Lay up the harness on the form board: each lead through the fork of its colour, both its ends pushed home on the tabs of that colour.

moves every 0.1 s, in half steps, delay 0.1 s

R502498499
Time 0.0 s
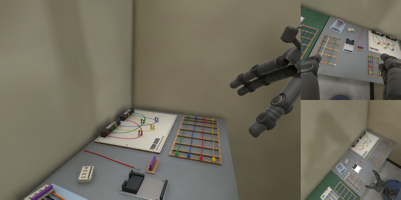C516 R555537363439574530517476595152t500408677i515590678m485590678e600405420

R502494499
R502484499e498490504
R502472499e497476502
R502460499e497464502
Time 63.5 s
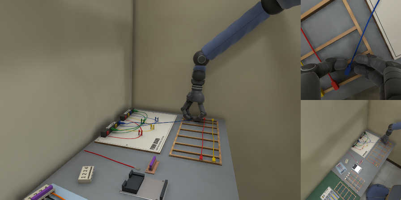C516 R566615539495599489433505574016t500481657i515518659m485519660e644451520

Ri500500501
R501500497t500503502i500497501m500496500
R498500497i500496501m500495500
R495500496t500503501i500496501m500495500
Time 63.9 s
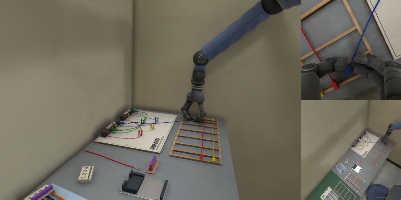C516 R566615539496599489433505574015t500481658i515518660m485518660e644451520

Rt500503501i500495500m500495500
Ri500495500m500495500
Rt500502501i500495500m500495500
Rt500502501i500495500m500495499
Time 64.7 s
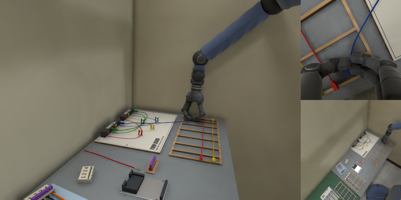C516 R565615539496599489433505574000t500488657i515507660m485507660e644452520

Rt500499501i500499500m500499500
Rt500501500i500499499m500497499
Rt500502499i500498498m500495498
Rt500504498i500496497m500495497
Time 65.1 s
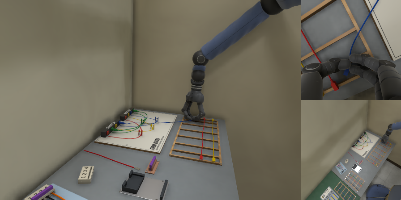C516 R565615539496599489433505574000t500488657i515506660m485506661e644452520

Ri500496498
hold
Rt500503499
R501484497500498500500
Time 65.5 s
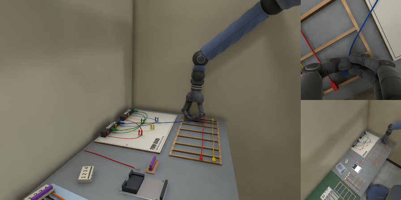C516 R565615539496599489433505574000t500489657i515505659m485505660e644452520

R498466497
R486440492503490501500t500502500i500498499m500497499
R470418490504478500500t500501500i500499499m500498499
R455404487506470499500
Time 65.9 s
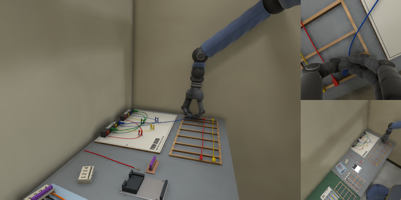C516 R564609539496599490431505572000t500489657i515505659m485505660e647450519

R444400485508464498500t500502499i500498499m500497498
R440398485508460498500t500503499
R438398486508460498500m500496498
R436402487506456499500t500504498i500497499
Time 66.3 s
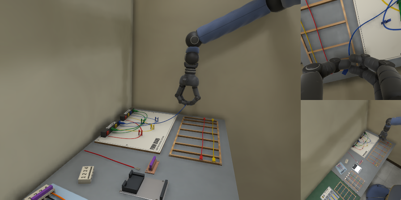C516 R552588536498600494415502552000t500489658i515504659m485505660e647448519

R430406489506452499500
R421422497504446500500m500495497
R409440504503438501500t500504498
R402466512498434501500
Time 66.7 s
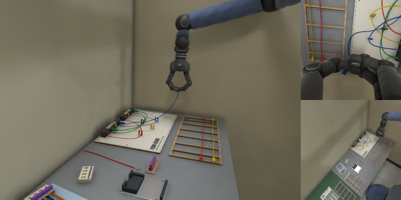C516 R537569535500600497402500519000t500489658i515504660m485505660e640449520

R401486518497434499500e387522503
R405500520496434498500e374520497
R404506523496434498500e367518489
R409510523496438498500e361518483
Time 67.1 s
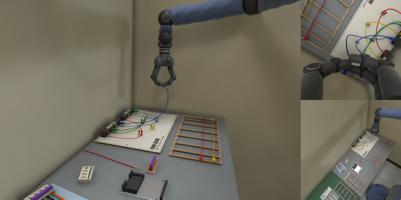C516 R516566539502600494405500470000t500490658i515504660m485505660e618453520

R415510521495442496500e361506472
R435508516498454497500e383496473
R455502511501466497500e410488475
R480498505502482499500e446490484
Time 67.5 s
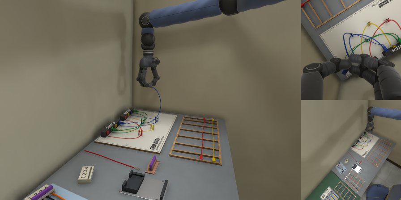C516 R497569543508599490425499433000t500490658i515504660m485505660e591454515

Re474502492
Rt500502499i500498499m500496498
R503498498t500501500i500499500m500497499
hold
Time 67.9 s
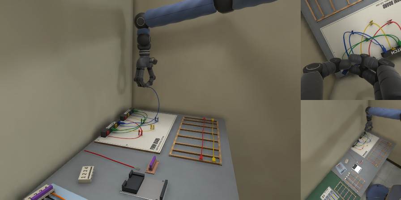C516 R495569544509599491431500428000t500490658i515504660m485505660e586453514

hold
Rt500502499i500499499
R502498496
hold
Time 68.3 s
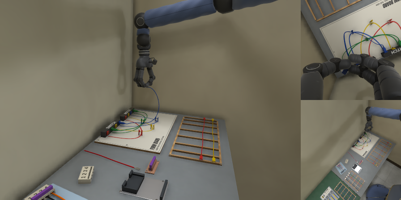C516 R494569544509599491431500428000t500489658i515504660m485504661e586453514

hold
hold
R505506501
R507516508e480504494
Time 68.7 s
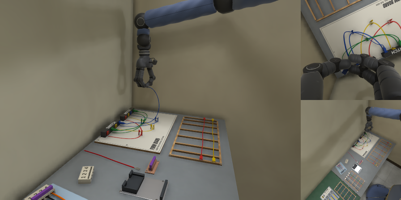C516 R494570544509599491431500428000t500489658i515504660m485504661e586453514

R509524518e473498491
R509528527
R510532532
R508534533
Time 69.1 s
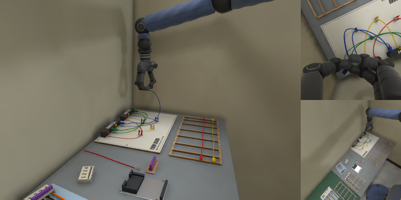C516 R496576549509599491431500428000t500489658i515504660m485504661e583453513

R494534532504500502500
R476534531507500508500
R461534528509500511500
R453534526512500512500t500503499i500498499m500496498
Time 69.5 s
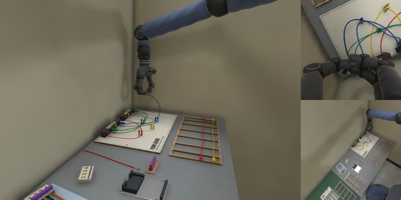C516 R493585557506600494431499428000t500489658i515504660m485504661e578457511

R458540523511500510500t500503498m500496497
R470548520509498506500t500504498m500495497
R487556510508492505500i500497499
R503556498507482503500i500497498
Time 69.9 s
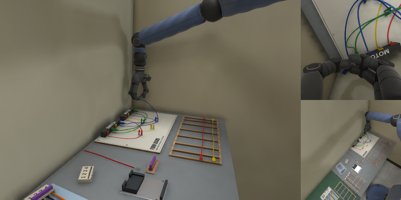C516 R484595562501600499432500427000t500489658i515503660m485504661e570463507

R514538480505466501500
R512516462507452500500t500505498
R511506453510444501500
R510504452508442502500
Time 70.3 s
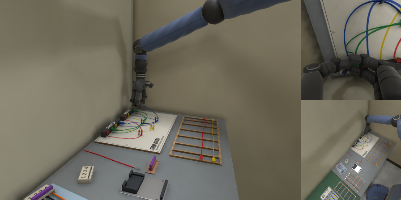C516 R486603558500600504455503411000t500490658i515503660m485504661e572465508

R513504455508442502500
R509506457507444503500
R507510458507446503500
R508516460507450503500e515496505
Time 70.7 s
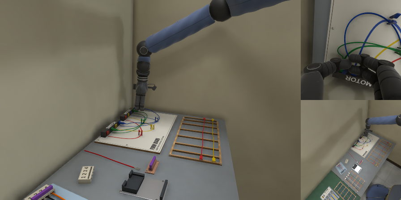C516 R488605549496600509497509400000t500490659i515504660m485505661e581462512

R504522472504464502500
R501524486501482502500
R497514495499494503500t500504498
R501504497t500502498i500498499m500496497
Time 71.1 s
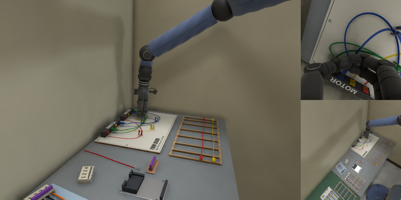C516 R488611544493599510520511403000t500490659i515504660m485505661e583462512

R503496498500500500500t500502499m500496498
hold
hold
hold
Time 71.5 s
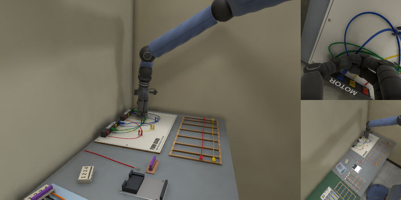C516 R488611544492599510520511403000t500490659i515504660m485504661e583462512

hold
hold
R502494499
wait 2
R501496497
hold
R499498498499500503500
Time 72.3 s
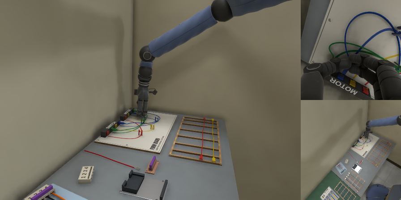C516 R488611544492599510520511403000t500490659i515504660m485504661e583462512

R496498500498498504500
R494498501498498504500
R492496502
R491496501
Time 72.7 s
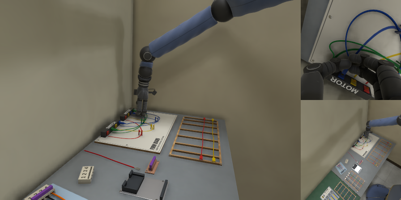C516 R486611545490599508520510403000t500490659i515504660m485504661e583462512

R490496499
R488494500
R487494501
R486494499t500503498m500495497
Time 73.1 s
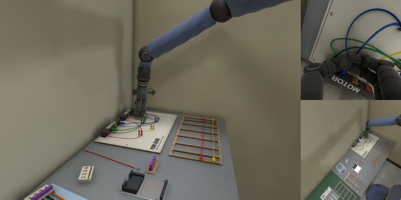C516 R485611546490599508520510403000t500490659i515504660m485505662e582463512

R486494499i500497499
R484494500t500504498
R479494501i500496498
R475494501m500493497
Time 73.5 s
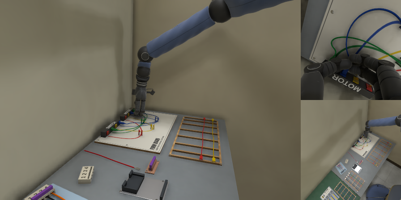C516 R484612546491599508520510403000t500491658i515504660m485506661e580464511

R471494501m500493496
R466492502
R501496497500500500500 B500500500
hold
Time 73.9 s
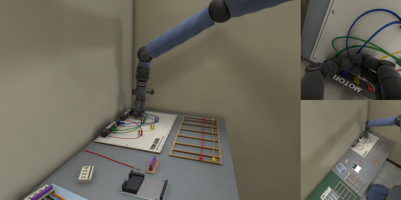C516 R484611546491599508520510403000t500492658i515506660m485507661e579464510

hold
hold
R495492496501500502500t500503498
hold
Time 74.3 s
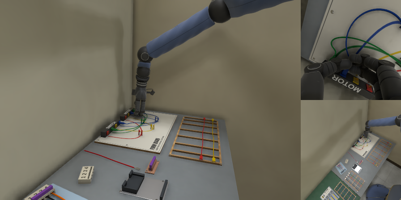C516 R484612546491599508520510403000t500491658i515504660m485506661e580464511

R498494497i500496498
R502494496t500499499i500502499m500500498
R505494497t500493501i500510500m500508499
R505494497t500489501i500514500m500514499
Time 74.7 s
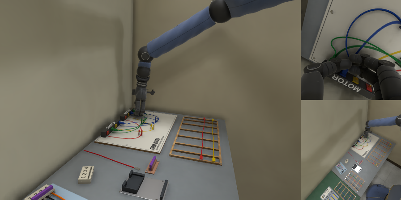C516 R484612546490599508520510403000t500490658i515505660m485506661e581464511

Ri500513501
Rt500495500i500507500
Ri500503500m500503500
R503490498
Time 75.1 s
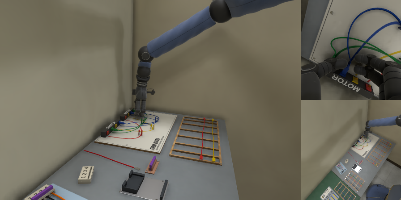C516 R484611546490599508520510403016t500480659i515518660m485518660e581463512

R505474497
R509454495500502500500
R519428493498508501500
R539420491497516499500
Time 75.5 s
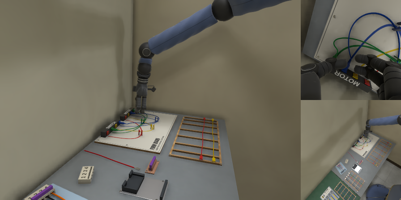C516 R486605545490599508519510402016t500480659i515519660m485519660e584461513

R570436493497532499500
R596466493496548498500e571486518
R611488494495554496500
R608498493495554496500
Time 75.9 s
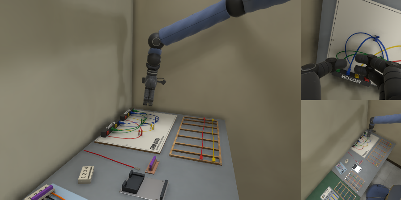C516 R501594544493599509492509401016t500480659i515519660m485519660e601456518

R609502495493556497500
R609502495495556499500
R609500495495556499500
R609500495495554499500
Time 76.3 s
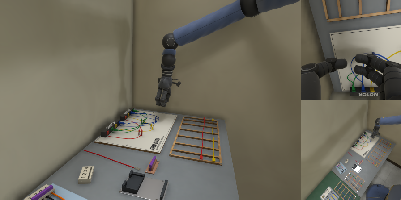C516 R525595544498600508453506412016t500480659i515519660m485519660e619455520

R607500496493554500500
R606502494493554500500
R609502495493554500500
R606502494494554501500
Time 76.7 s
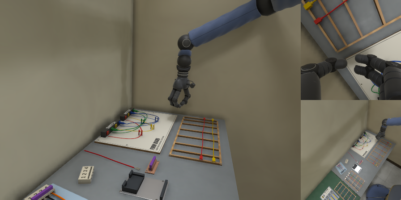C516 R548595543501600505421504439016t500480659i515519660m485519660e638453520

R607502496496556500500
R607500496497554502500
R600500495495550503500
R590500494495544503500
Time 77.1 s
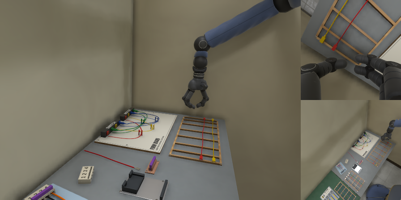C516 R571596543501600502403501475016t500480659i515519660m485519660e656448518

R567500495497534502500
R543498497498522501500e545530489
R520498498
hold
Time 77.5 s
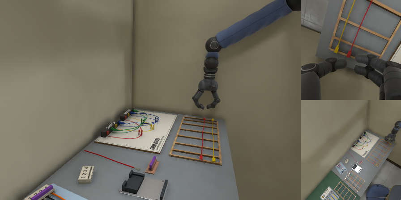C516 R583597543500600501400500496016t500480659i515519660m485519660e669447514

hold
hold
R501496497
hold
R501496497
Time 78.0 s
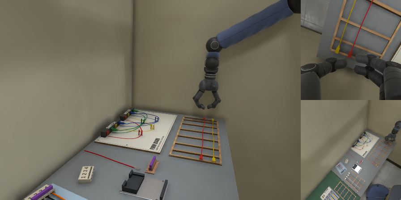C516 R584596543500600500400500497016t500480659i515519660m485519660e672449514

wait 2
R498514489501500497500
R496534481500500496500
R494554475499500494500
R495568473500500493500
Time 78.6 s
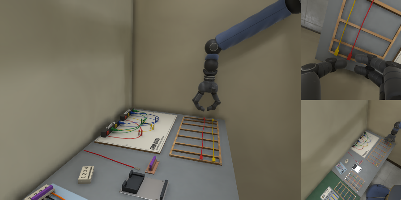C516 R583600541501600500400501497016t500480659i515519660m485519660e668450515

R499564479501500495500
R500544488
R503522493500500500500
hold
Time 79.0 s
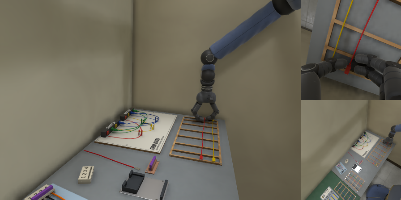C516 R583614537506600500400506497016t500480659i515519660m485519660e656452518

hold
Ri500501502
hold
Rt500506500i500497502m500495500
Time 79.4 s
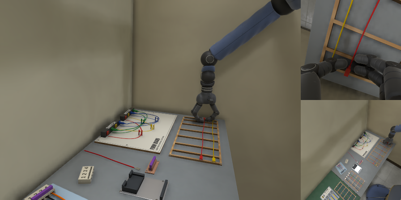C516 R583614537506600500400506497016t500480659i515518659m485519660e655452518

Rt500505500i500497501
Rt500505500i500496501m500495500
Rt500504500i500496501m500495500
Rm500495500
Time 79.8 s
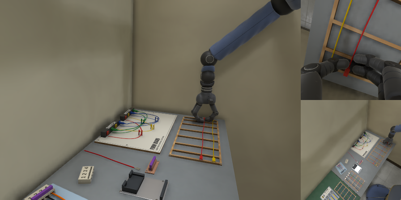C516 R582614537505600500400505497007t500485659i515515659m485515660e655452518

Rt500503500i500496501m500495500
Rt500504500i500496501m500495500
Rt500504500m500495500
Rt500504500i500496501m500498500
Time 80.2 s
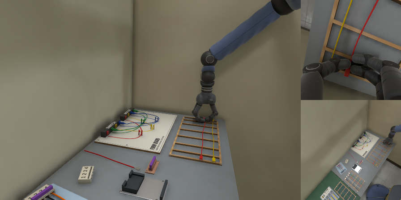C516 R583614537505600500400505497000t500488659i515511659m485509660e655452518

Rt500505499i500496501m500500499
Rt500506499m500501499
Ri500496501
Ri500496501
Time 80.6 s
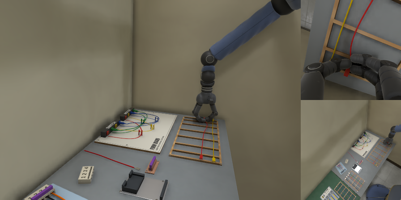C516 R583614537505600500400505497000t500491660i515508659m485509660e656452518

hold
Rt500502498i500499500
Rt500504496i500499499m500497498
Rt500506495i500497498m500496497
